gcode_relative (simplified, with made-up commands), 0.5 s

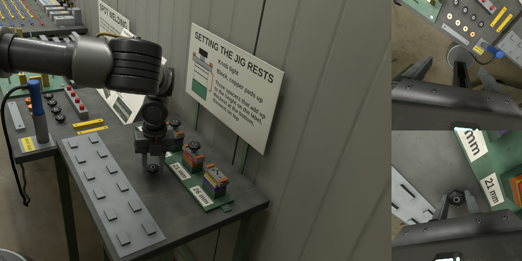R 474 -461 26, 0 0 -100, 78 -63 0, 38. L 352 160 350, 0 0 -100, 0 -100 0, 110. Base. Camera -126 -1008 683, 70 48 -53, 61 -79 10

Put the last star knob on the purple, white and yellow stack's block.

T1 G91 G1 X1.0 Y-2.0 Z21.8 A0.0 B0.1 C1.5 S23.0
